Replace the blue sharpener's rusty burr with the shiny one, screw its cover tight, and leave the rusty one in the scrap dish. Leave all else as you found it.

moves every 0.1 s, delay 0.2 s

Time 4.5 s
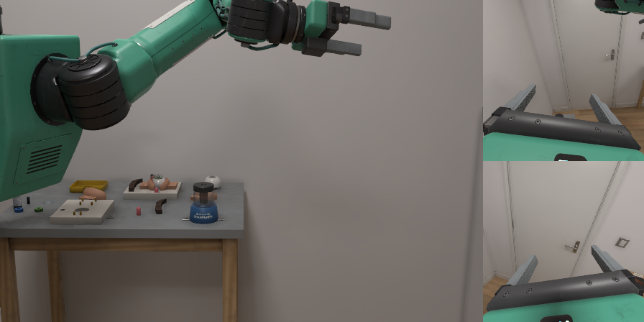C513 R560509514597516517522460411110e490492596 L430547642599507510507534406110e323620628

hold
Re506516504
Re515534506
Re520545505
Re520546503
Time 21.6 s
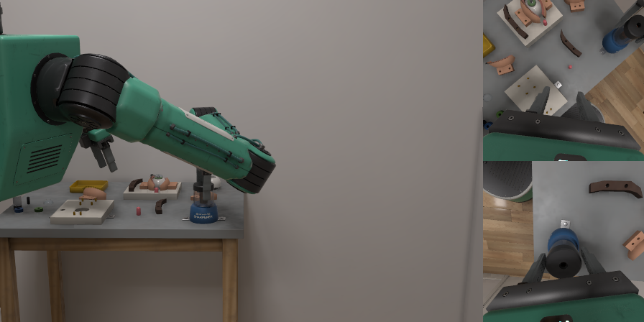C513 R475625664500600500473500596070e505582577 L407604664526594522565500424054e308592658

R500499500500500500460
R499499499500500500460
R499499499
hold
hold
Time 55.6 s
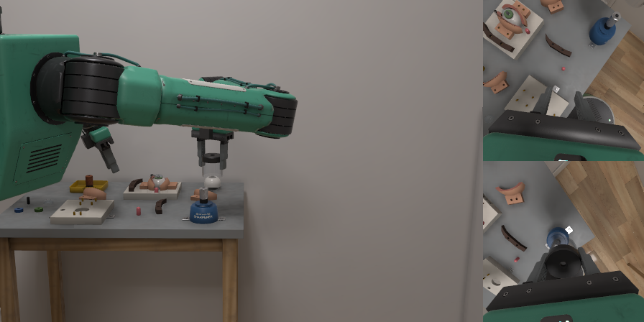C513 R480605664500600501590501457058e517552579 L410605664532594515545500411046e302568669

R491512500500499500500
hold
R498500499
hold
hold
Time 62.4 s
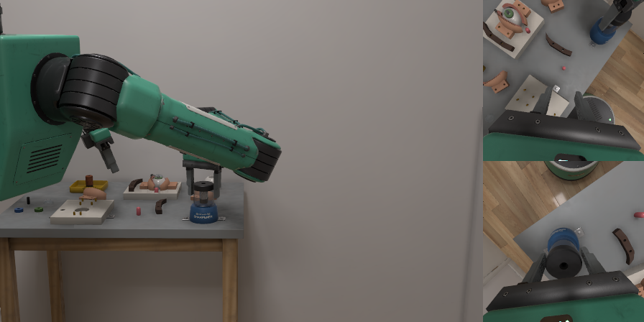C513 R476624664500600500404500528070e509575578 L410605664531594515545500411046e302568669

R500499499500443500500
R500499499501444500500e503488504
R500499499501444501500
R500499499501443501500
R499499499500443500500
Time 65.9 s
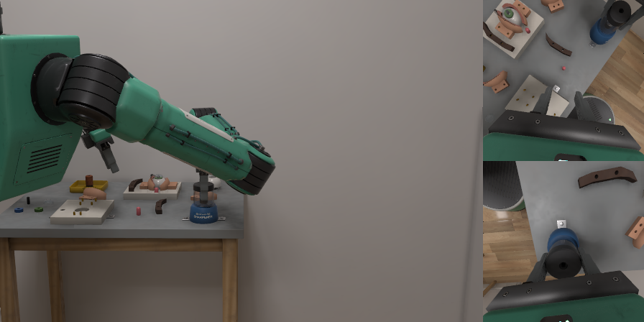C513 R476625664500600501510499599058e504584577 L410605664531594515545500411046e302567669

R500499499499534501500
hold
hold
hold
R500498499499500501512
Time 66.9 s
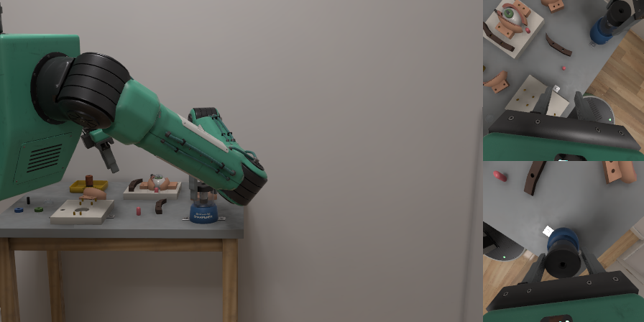C513 R476625664500600500566500575070e500588577 L410605664531594515545500411046e302567669

R500499499501449500500
R499499499501444500500
R499499499501444500500
R499499499500444500500e508484503
R499500499500443500500
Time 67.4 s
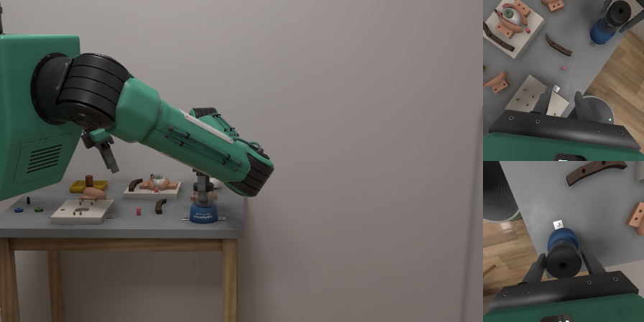C513 R476625664500600500487500599070e505582577 L410605664531594515545500411046e302568669

R500499499500443500500
R500499499501444501500
R500499499501444501500
R499499499501443500500e505486504
R499499499500443500500
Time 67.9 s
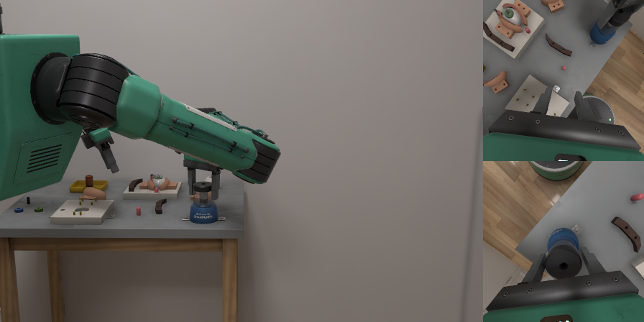C513 R476625664500600500412500548070e508576578 L410605664531594515545500411046e302568669

R500498499501444500500
R500499499501444500500
R500499499501443500500
R499499499500443500500
R499499499500444500500e502489504
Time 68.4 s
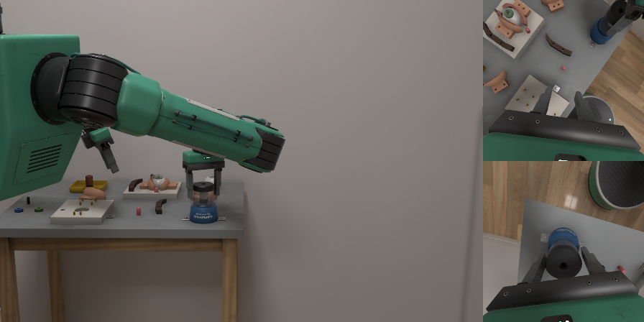C513 R476625664500600500421500439070e511570579 L410605664531594515545500411046e302568669

R499499499501444500500
R500499499501456500500
R500498499500478500500
R499499499500494500500
hold
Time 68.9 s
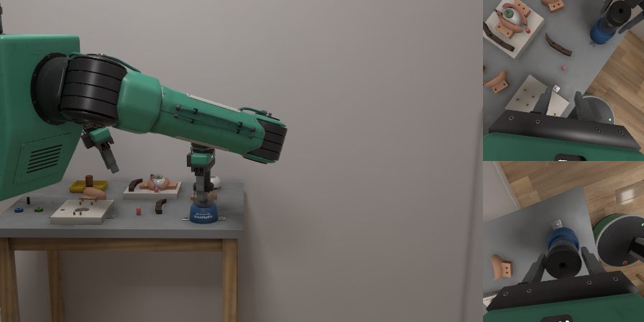C513 R476625664500600500489500401070e512566579 L410605664531594515545500411046e302568669

R499499499500500500460
R500499499500500500460
R500499499500500500460
R500499499500501500490
R500499499500513500490
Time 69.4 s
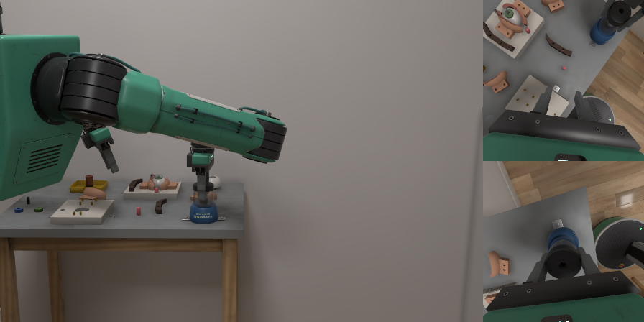C513 R475625664500600500491500400058e512565580 L410605664531594515545500411046e302568669

R500499499500534500490
R500499499500550500500
R500499499499555500500e497506500
R500499499499556500500
R500499499499556500500
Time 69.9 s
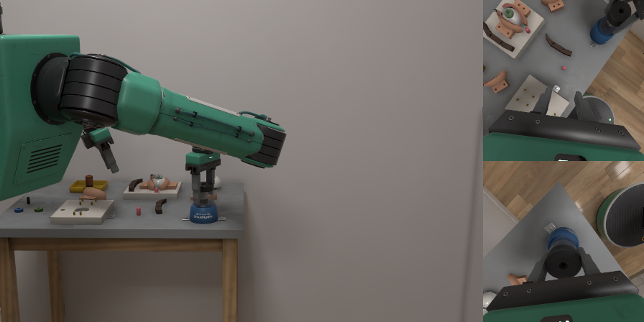C513 R475625665500600500433500425058e511568579 L410605664531594515545500411046e302568669

R500499498499556500500
R500499498499556500500
R500499498499556500500
R499499498499556500500e494509501
R499499498499556501500
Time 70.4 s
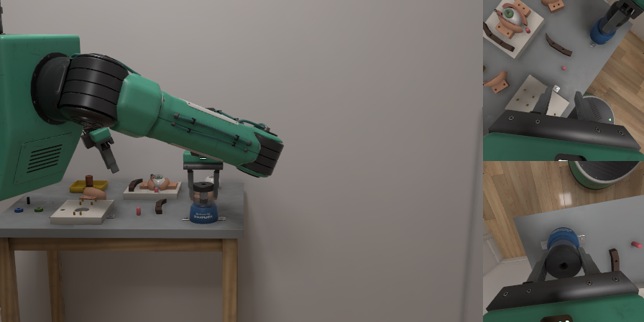C513 R476625665500600501402500519058e509574578 L410605664531594515545500411046e302568669

R499499498499556501500
R499499499499555501500
R499499499499555500500e492511502
R499499499499556500500
R499499499499556500500
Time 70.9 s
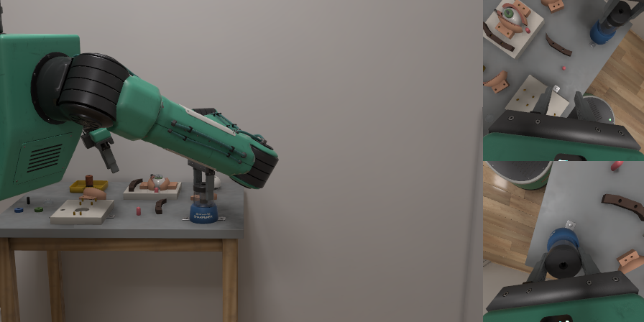C513 R476625664500600500465500594058e506580577 L410605664531594515545500411046e302568669

R500499499499551500500
R500499499499542500500e493508502
R499499499499529501500
R499499499499515501500
hold
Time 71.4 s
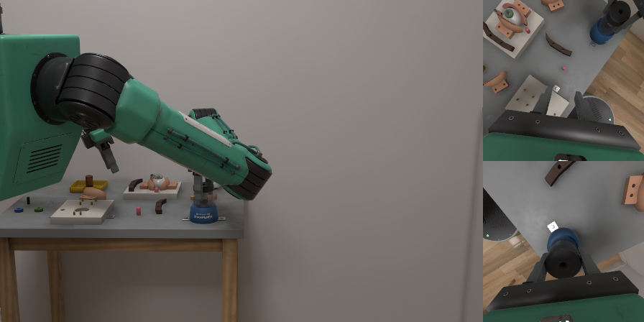C513 R475625664500600500543500590059e503586577 L410605664531594515545500411046e302568669

hold
hold
R501499499499502500524
hold
hold
R499499499500501500500
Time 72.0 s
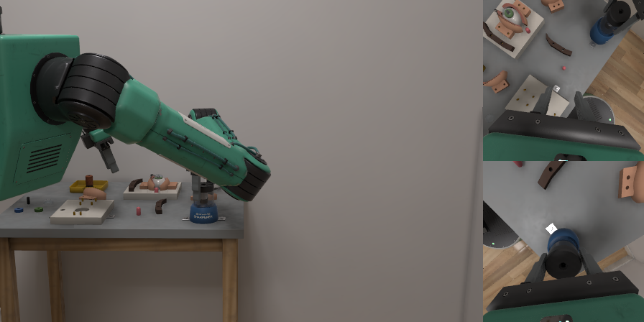C513 R476625664500600500547500588083e502586577 L410605664531594515545500411046e302568669

R499491499
R499478499
R501464498
R503454496501500499500e512476505
R510456488505500497500e523472492
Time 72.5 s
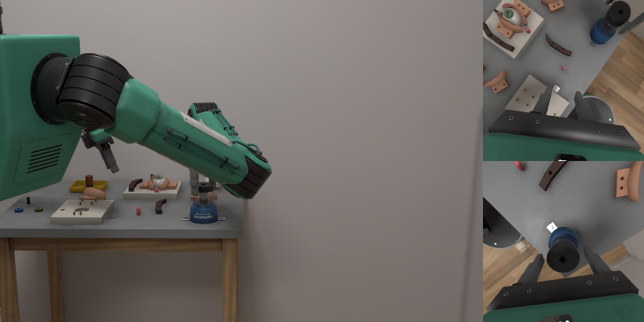C513 R476620664500600500548500588082e503585578 L410605664531594515545500411046e302568669

R521467476511500494500e531482469
R528478467515500493500e531493454
R531482465516500493500e529496447
R528485470514500493500e523495452
R521489477510500495500
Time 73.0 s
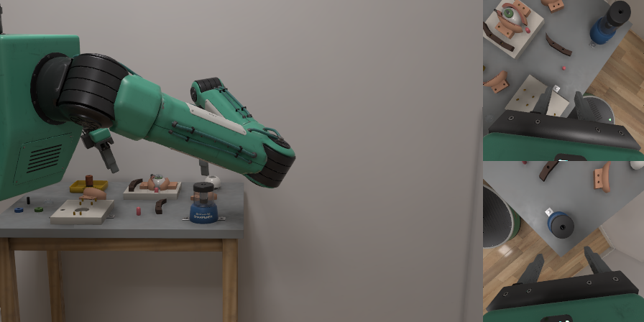C513 R487601652510597520547477585082e519575561 L410605664531594515545500411046e302568669

R512492486506500497500
hold
hold
R499500499500500500500
hold
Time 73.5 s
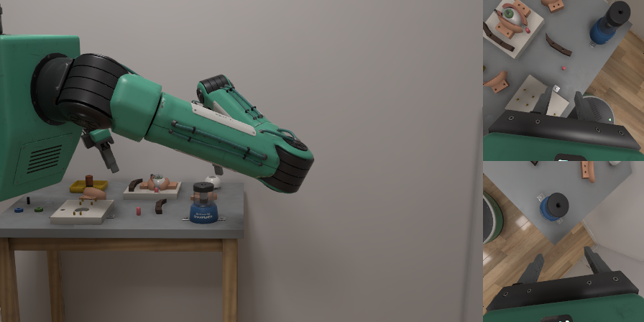C513 R493597646515594531545466582082e523573549 L410605664531594515545500411046e302568669

hold
hold
hold
hold
hold
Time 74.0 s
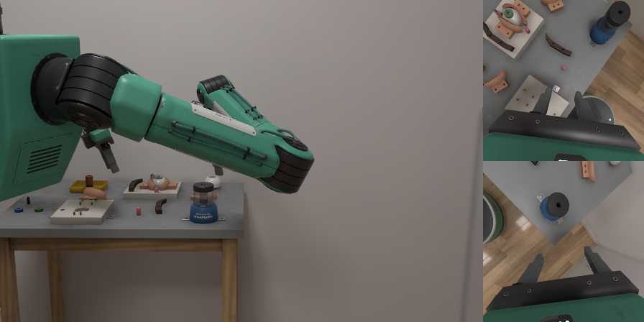C513 R493597646515594531545466582082e523573549 L410605664531594515545500411046e302568669

hold
hold
hold
hold
hold
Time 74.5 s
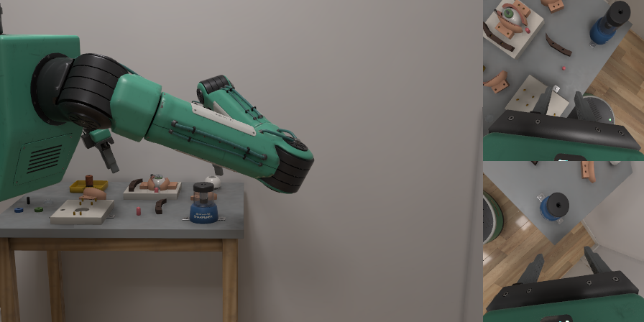C513 R493597646515594531545466582082e523573549 L410605664531594515545500411046e302568669

done
